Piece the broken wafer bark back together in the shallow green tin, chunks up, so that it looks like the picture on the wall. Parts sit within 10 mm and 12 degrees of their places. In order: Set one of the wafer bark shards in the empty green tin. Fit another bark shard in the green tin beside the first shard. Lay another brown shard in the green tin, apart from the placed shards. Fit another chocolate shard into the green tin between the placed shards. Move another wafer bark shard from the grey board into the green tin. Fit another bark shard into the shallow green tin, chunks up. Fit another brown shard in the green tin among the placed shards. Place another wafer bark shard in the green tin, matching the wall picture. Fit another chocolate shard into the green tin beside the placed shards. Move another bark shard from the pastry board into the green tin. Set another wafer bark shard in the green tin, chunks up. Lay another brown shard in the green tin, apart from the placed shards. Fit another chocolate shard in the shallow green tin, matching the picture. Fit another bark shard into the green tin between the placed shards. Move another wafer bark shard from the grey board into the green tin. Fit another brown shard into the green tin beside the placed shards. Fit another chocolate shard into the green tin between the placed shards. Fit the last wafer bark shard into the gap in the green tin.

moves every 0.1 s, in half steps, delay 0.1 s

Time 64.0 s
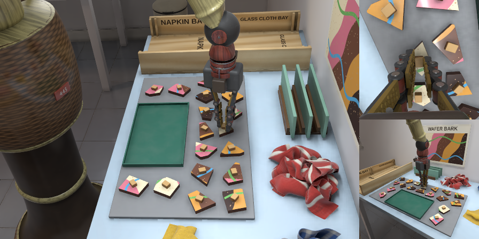C540 R516683465500600500406500534013e459526479

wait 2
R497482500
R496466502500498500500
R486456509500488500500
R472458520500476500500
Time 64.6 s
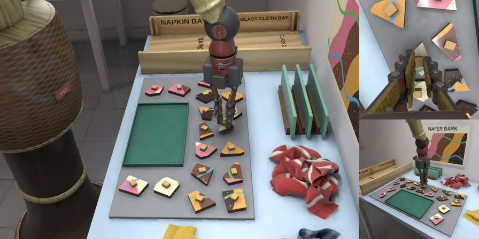C540 R516680465500600500406500533013e458524480

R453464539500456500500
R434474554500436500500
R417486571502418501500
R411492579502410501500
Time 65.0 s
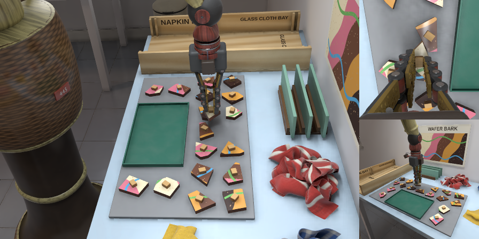C540 R503674476501600500400501490013e451513486

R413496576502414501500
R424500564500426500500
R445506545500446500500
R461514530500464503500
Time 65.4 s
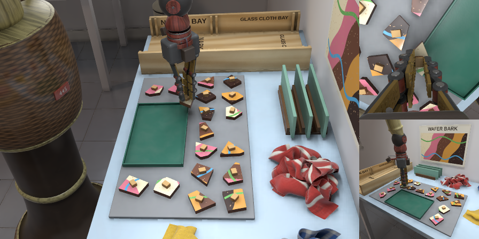C540 R489674488501600500417501444013e447508492

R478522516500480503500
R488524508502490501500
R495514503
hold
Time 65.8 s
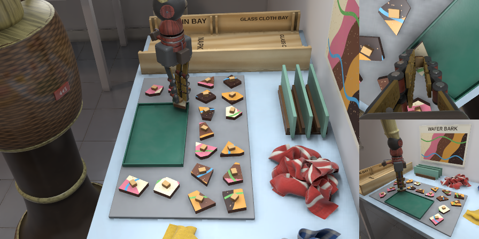C540 R485679491500600500425500434013e448511495

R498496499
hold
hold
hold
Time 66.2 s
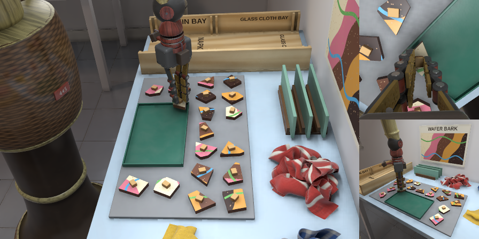C540 R485679491500600500425500434013e449511495

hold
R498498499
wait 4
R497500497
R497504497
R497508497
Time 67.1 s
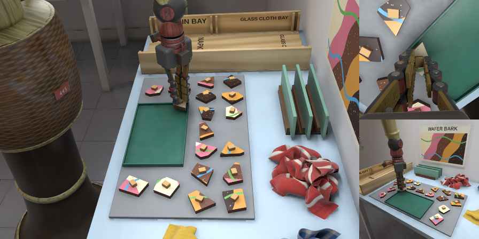C540 R485679491500600500425500434013e449512495

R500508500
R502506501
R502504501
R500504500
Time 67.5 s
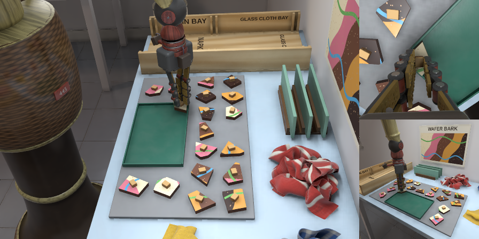C540 R486682491500600500425500434013e450513494

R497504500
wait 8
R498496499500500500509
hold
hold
